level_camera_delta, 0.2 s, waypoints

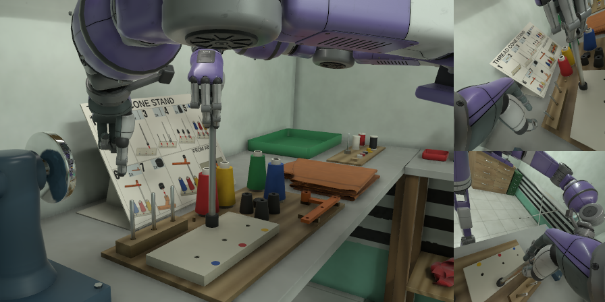R -27 112 794, 0 100 1, -5 1 -100, 9, tips 15 35 124, 24 60 125, 6 58 126, -10 40 66. L -178 177 684, 0 100 0, 27 0 -96, 10, tips 15 -29 124, 15 -64 125, 6 -43 75, -10 -40 66. Base. Camera 360, 0 21 98, 100 -1 0

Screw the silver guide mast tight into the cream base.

R501501501500536500491t500506498i499493500m500498498r500500499 L500500500500500500501t500500500i499500500m500500501r500500500 B500500500
